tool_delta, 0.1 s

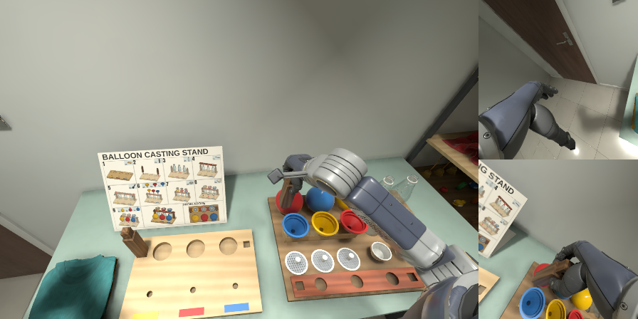R 147 467 376, -1 99 10, -8 -10 99, 26, tips 15 26 124, 24 67 125, 6 67 125, -10 43 56, -22 42 51. L -693 302 -45, 0 100 0, 87 0 -49, 96, tips 15 12 123, 21 -106 124, 4 -106 125, -13 -107 122, -28 -104 102. Base. Camera 1547, 0 70 71, 100 0 0

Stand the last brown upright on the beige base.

R545482525506501499486t503532488i498484495m500484493r500499500l500500500 L500500501
